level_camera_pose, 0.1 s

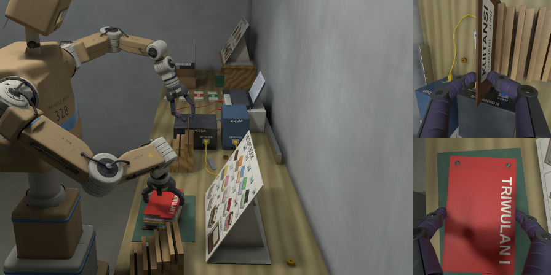R -124 794 1380, 4 87 49, 100 1 -10, 101, tips 0 -61 146, 0 56 147. L -66 658 1853, 41 90 -12, -91 40 -9, 14, tips 0 16 146, 0 -15 147. Base. Camera 859, 1 37 93, 100 -2 0
R469699595504587549600501490101t500500500i500500500 L484664713541590488409540491014t500500500i500500500 B500500500

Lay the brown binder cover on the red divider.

R469699595504587549600501490086t500503501i500495500 L484664713541591488409540491014t500501500
